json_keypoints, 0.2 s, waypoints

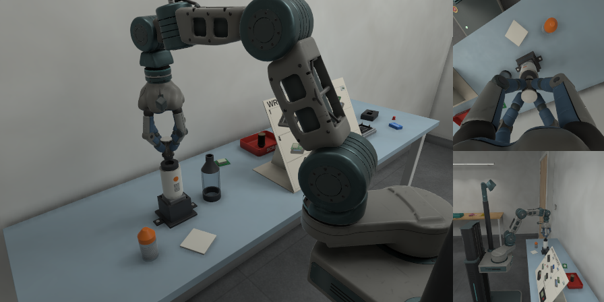R 542 284 989, 0 0 -100, 94 35 0, 23, tips 0 -19 158, 21 0 157, 0 23 158, -21 0 157. Camera -111 568 1322, 72 -52 -46, -59 -80 -3
{"arm": {"points": [541.6, 284.5, 1109.2, 521.8, 276.9, 989.2, 561.7, 291.8, 989.3], "thumb": [0.0, -18.6, 157.7], "index": [20.9, 0.0, 156.7], "middle": [0.0, 23.0, 158.0], "ring": [-21.0, 0.0, 157.3]}}

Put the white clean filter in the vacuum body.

{"arm": {"points": [540.6, 284.7, 1101.1, 527.8, 279.3, 981.1, 553.7, 289.8, 981.1], "thumb": [0.0, -2.8, 149.9], "index": [2.2, 0.0, 146.9], "middle": [0.0, -0.9, 146.0], "ring": [-0.2, 0.0, 146.3]}}
